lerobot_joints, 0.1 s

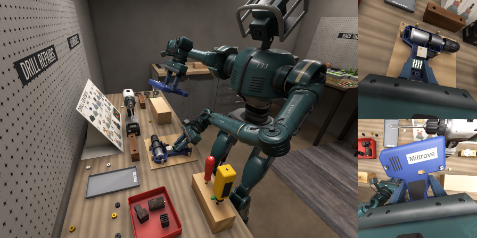R joints 107 62 -84 131 87 -92 -112, 405 -224 299, 41 0 -91, 0 -100 0, 57. L joints 68 14 -100 104 25 -69 90, 452 -72 54, 59 -29 -75, -31 -94 12, 27. Torso joints 427. Base. Camera 844 475 592, -51 -70 -50, -82 57 3
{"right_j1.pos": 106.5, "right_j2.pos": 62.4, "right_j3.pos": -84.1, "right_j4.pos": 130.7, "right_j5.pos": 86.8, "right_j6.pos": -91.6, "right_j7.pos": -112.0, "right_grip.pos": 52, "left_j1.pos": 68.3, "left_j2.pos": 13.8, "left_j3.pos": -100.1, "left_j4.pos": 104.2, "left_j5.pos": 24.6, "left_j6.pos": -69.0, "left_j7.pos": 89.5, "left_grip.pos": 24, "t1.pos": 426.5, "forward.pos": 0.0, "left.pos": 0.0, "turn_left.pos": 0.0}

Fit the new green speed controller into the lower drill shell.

{"right_j1.pos": 106.6, "right_j2.pos": 62.3, "right_j3.pos": -84.1, "right_j4.pos": 130.7, "right_j5.pos": 86.8, "right_j6.pos": -91.7, "right_j7.pos": -112.0, "right_grip.pos": 43, "left_j1.pos": 68.8, "left_j2.pos": 13.0, "left_j3.pos": -100.1, "left_j4.pos": 103.1, "left_j5.pos": 26.6, "left_j6.pos": -69.7, "left_j7.pos": 88.3, "left_grip.pos": 1, "t1.pos": 426.5, "forward.pos": 0.1, "left.pos": -0.2, "turn_left.pos": 0.0}
